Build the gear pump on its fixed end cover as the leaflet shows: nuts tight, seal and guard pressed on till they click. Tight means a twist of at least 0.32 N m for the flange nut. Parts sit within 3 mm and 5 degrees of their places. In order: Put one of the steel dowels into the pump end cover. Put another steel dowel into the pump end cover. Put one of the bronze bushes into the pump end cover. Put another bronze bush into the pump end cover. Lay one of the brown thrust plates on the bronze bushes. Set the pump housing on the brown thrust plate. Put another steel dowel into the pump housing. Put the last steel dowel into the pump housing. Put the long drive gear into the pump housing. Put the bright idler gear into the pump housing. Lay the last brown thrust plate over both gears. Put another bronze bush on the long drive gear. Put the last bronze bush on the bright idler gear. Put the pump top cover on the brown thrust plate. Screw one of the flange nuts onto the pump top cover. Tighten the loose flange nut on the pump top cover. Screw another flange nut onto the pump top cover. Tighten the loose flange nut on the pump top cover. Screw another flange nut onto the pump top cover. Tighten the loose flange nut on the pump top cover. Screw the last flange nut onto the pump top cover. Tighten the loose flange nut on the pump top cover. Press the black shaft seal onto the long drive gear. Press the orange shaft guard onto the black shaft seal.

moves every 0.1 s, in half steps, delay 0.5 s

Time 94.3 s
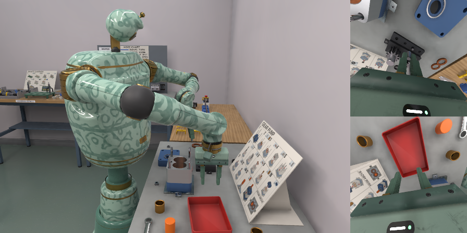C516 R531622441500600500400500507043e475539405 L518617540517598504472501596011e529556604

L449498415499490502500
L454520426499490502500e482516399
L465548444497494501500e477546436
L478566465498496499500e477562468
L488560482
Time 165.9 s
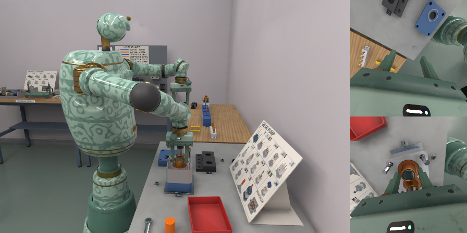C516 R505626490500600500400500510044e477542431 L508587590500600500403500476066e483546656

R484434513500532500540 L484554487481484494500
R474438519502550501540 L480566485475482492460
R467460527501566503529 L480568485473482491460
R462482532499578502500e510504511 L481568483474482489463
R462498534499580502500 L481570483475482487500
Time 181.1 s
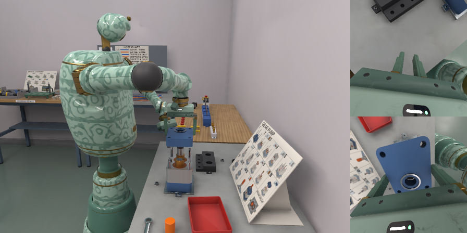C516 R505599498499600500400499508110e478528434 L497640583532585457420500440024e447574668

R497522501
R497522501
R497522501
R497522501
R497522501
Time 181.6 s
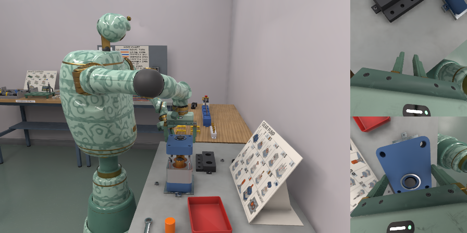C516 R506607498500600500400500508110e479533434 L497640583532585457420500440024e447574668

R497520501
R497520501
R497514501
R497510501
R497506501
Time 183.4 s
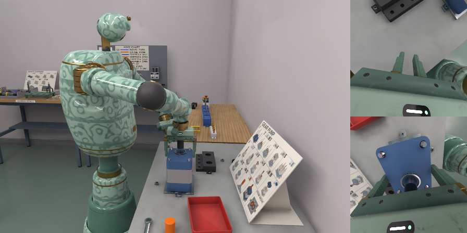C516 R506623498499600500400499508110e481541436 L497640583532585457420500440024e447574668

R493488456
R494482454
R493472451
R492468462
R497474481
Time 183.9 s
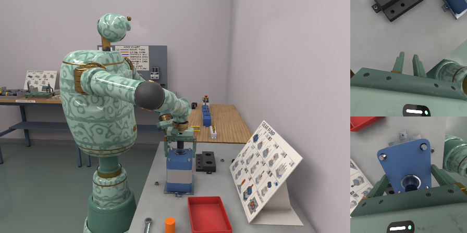C516 R505622495499600501400499508110e478541432 L497640583532585457420500440024e447574668

R501482494
hold
R498498499
hold
hold
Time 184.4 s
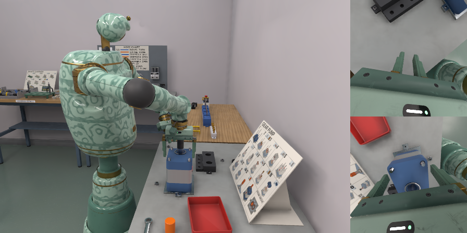C516 R504616485499600500400499508110e472536426 L497640582532585457420500440024e447574668

hold
hold
R501500498
hold
hold
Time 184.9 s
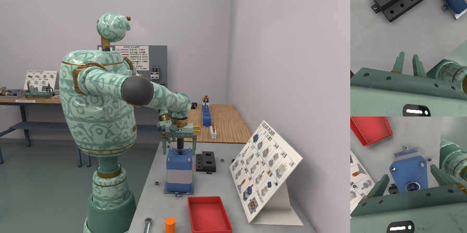C516 R504615485499600500400499508110e472536426 L497640583532585457420500440024e447574668

hold
R499484497 L496500509507498505500
R497468492 L493500521513498510508
R493450480 L489500535522496516500
R490436463 L487502546529494523500
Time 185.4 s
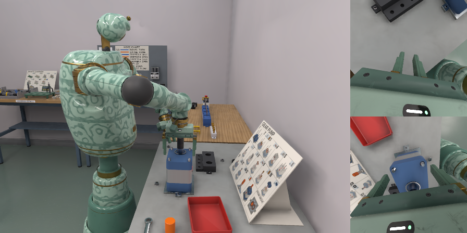C516 R504615485499600500400499508110e472536426 L497640583532585457420500440024e447574668

R484436441 L483504549534492528500
R480446426498500499500 L482506551534492528500
R475454415 L483512549532494527500
R475458411500500500500 L486518544529494523500
R475462411500500500500 L489520530519496517500
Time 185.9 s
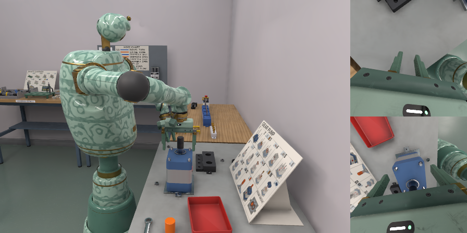C516 R503604481499600500400499508110e467530421 L495640590522593472422500438032e450572668

R475464415 L493516517511498509500
R480472435 L497510507
R487482455
R495492476
hold
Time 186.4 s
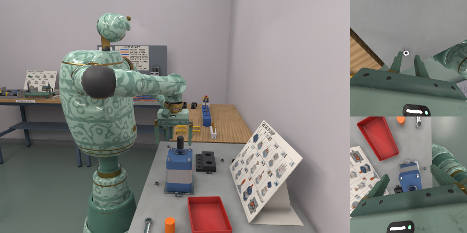C516 R497592458501600501400501508110e444527409 L491644602502600498426500433032e456573665

hold
hold
hold
hold
hold
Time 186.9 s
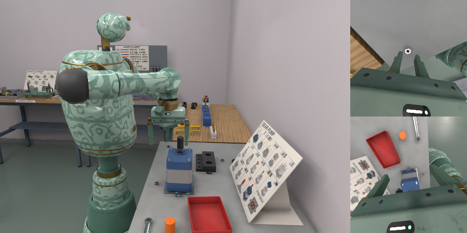C516 R494587448500600500400500508110e435529406 L490646603500600500426500433032e457574664

L499508502
L499516502
L497526503499500502500
L498534504
L499532502
L497528501
L499520502
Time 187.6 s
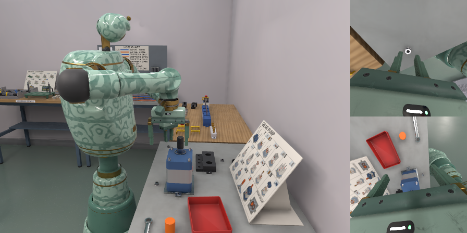C516 R494587448500600500400500508110e435529406 L490647603500600500426500433032e456575664

L500512500
L500506500
hold
hold
L498498499500500500468
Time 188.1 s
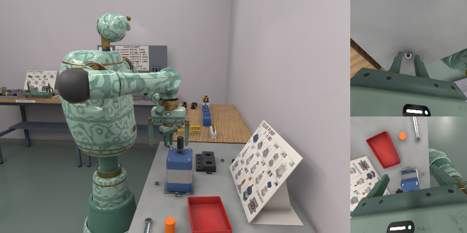C516 R494587448500600500400500508110e435529406 L490655603499600500426499433032e455578662

hold
hold
hold
hold
hold
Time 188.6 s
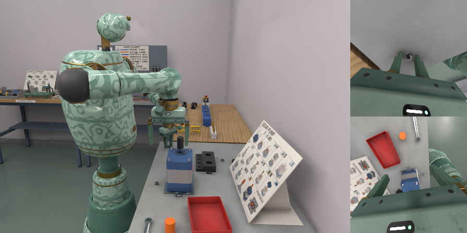C516 R494587448500600500400500508110e435529406 L490656603500600500426500433026e455578662

L501482498500498500500
L501462492
L501440478500494500500
L502424460500490500500
L505428437502486501500
L506442420502482501500
L506452409500478500500
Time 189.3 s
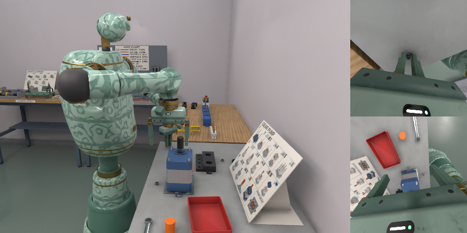C516 R494587448500600500400500508110e435529406 L490652602500600500427500432016e456577662

L507458403500476500500
L505462402500476500500
L505462402500478500500
L505462402499478502500
L507462403499476502500
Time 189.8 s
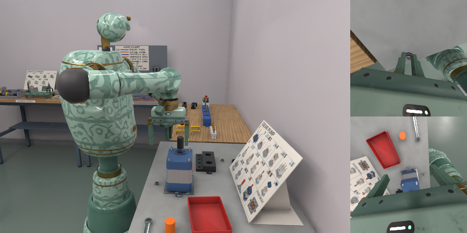C516 R494587448500600500400500508110e435529406 L491635585500600500438500422016e469579653

L506462405498476499500e548484408
L504462404498476499500e540482406
L504464404498476499500e537474405
L505462402498476499500e530468404
L505462402498476499500e523466405
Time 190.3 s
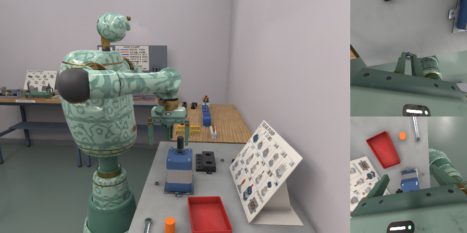C516 R494587448500600500400500508110e435529406 L493625558498600500457500410016e488577629

L505464407498478499500e513468408
L505476413498480499500e503476416
L505488424498482499500e495486426
L502500449498486499500e490500452
L501510472496492498500
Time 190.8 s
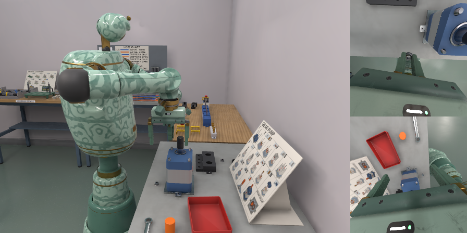C516 R494587448500600500400500508110e435528406 L495615531499600500478500402016e497570602

R499498502
hold
L500500500500500500500
hold
hold
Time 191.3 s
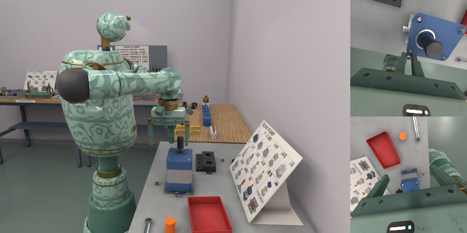C516 R494587447500600500400500508110e435528406 L496613513498600500493500400016e496567585

hold
hold
L499506502
L500512500
L498516499
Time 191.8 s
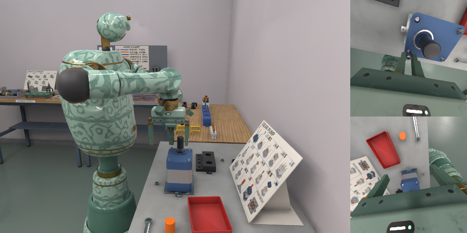C516 R494587448500600500400500508110e435528406 L496613513499600499493499400016e496567585

L498516499
L500514500
L500512500499500502500
L499508502
L498504499
hold
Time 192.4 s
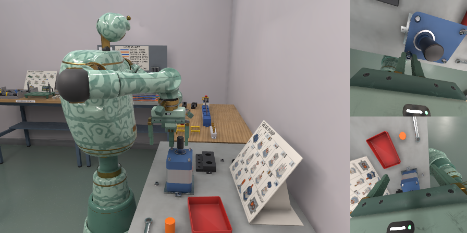C516 R494587448500600500400500508110e435528406 L496616513499600499493499400016e495569585

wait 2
L499502502500544500500
L499502502500588500500e490518498
L499500502500602500500
L499500502499604502500e489520495
L499500502499604502500
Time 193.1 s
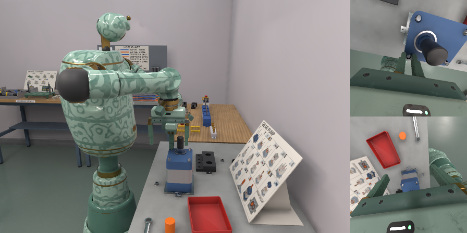C516 R494587448500600500400500508110e435528406 L496618513498600499493499400016e494570585

L499500502500602500500e487520494
L499500502500602500500
L499500502499602502500
L499500502500604500500e485520496
L497500501500604500500
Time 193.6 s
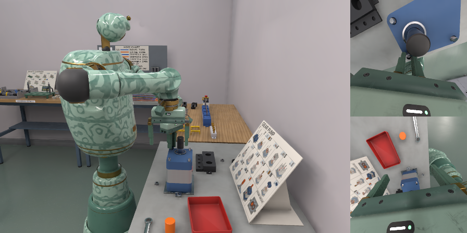C516 R494587447500600500400500508110e435529406 L496618513498600500422498437016e492575584

L499500502499602502500
L499500502499602502500e497504501
L499500502500602500500
L499500502500602500500e499502502
L499500502500602500500
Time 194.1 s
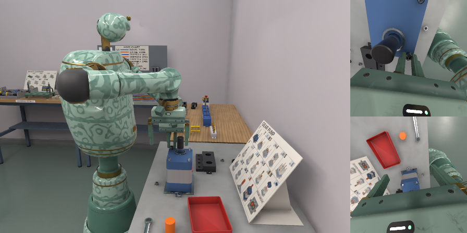C516 R494587447500600500400500508110e435528406 L496618513499600501405499530016e488580582

L499500502500604500500
L499500502499604502500e499502502
L499500502499602502500
L499500502500602500500
L499500502500602500500e503496503
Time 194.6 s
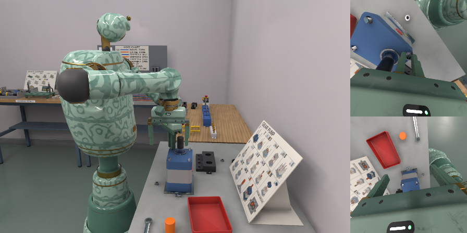C516 R494587447500600500400500508110e435529406 L496618513500600500472500596016e487581582

L499500502499602502500
L499500502499602502500
L499500502500604500500e502500501
L499500502500596500510
L499500502499558502500
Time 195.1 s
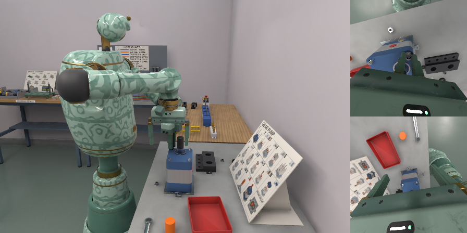C516 R494587447500600500400500508110e435528406 L496618513500600499564501577016e487582582

L497500501499520502500
hold
hold
hold
L500498500501454498500
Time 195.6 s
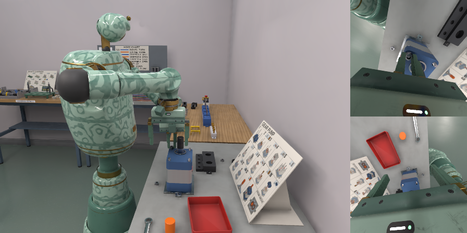C516 R494587448500600500400500508110e435529406 L496618513499600499600501496026e486582582

L502498501501410498500
L501500503500396500500
L499500502500396500500e513484506
L499498502500394500500
L500498500500394500500
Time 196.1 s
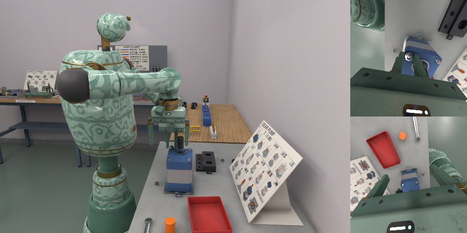C516 R494587448500600500400500508110e435529406 L496618513499600499600501506026e487581583

L499500502500396500500e511484500
L499500502500396500500
L499500502500394500500
L500498500502394501500e511480500
L500498500502396501500
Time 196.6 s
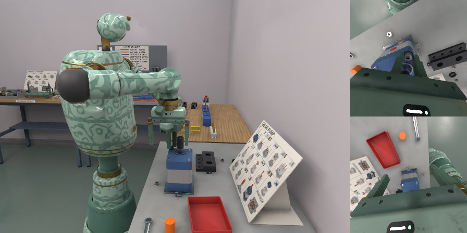C516 R494587448500600500400500508110e435529406 L496618513500600499549501587026e491576584

L497500501501396498500
L499498502501394498500e508482501
L499498502500394500500
L498498499500396500500
L500500500500396500500
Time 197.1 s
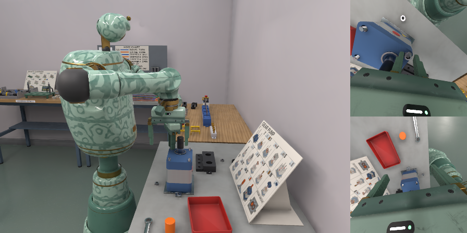C516 R494587448500600500400500508110e435528406 L496619513499600500453499588026e494571584

L500500500500394500500e509484499
L500500500500394500500
L498498499500396500500
L500498500500396500500
L500498500500396500500e504484500
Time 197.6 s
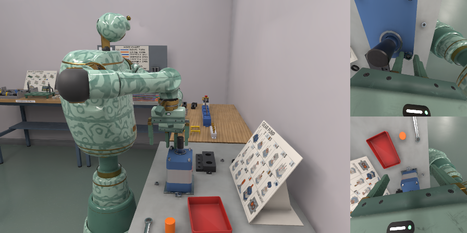C516 R494587448500600500400500508110e435528406 L496618513499600500400499507026e497565585

L500498500500394500500
L499500502500394500500
L500500500500396500500
L500498500500396500500
L500498500501402498500e504484500
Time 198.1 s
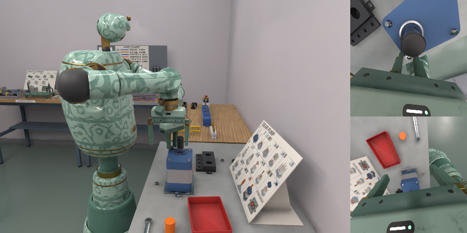C516 R494587448500600500400500508110e435528406 L496618513498600500441499419026e499560585

L500498500500440500500
L500500500500480500500
hold
L497500501500500500474
hold
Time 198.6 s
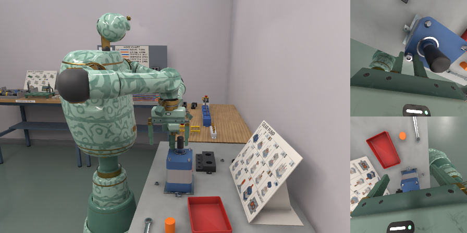C516 R494587448500600500400500508110e435528406 L496618513498600499535500406026e500554585

hold
hold
hold
hold
L499498502500546500500
